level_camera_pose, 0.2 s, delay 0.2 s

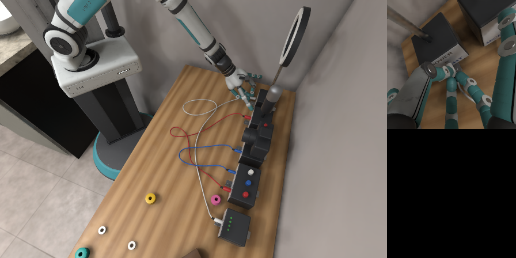R 255 667 600, 68 68 -26, -64 73 24, 9, tips 0 -8 144, 98 -32 140, 9 11 148, -9 12 147, -103 -33 138. Camera 719, -1 85 53, 100 1 0
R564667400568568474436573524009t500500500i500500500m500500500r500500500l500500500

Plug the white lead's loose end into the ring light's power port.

R564666401581549468455587517000t500501500i502499499m496495497r504494497l497499498
